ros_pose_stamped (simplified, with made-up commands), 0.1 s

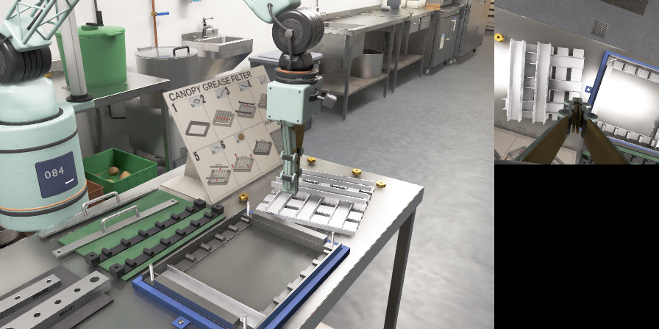R 877 150 963, 0 -1 -100, 18 -98 1, 0. Base. Camera 1357 -639 1422, -56 73 -41, 79 61 0
pose: {position: {x: 0.8770, y: 0.1496, z: 0.9635}, orientation: {x: 0.996, y: 0.090, z: -0.002, w: 0.007}}
gripper: {position: 0.0000}
base: {forward: 0.0000, left: 0.0000, turn_left: 0.000}

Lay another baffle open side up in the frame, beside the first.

pose: {position: {x: 0.8743, y: 0.2042, z: 0.9625}, orientation: {x: 0.994, y: 0.107, z: -0.001, w: 0.001}}
base: {forward: 0.0000, left: 0.0001, turn_left: 0.000}
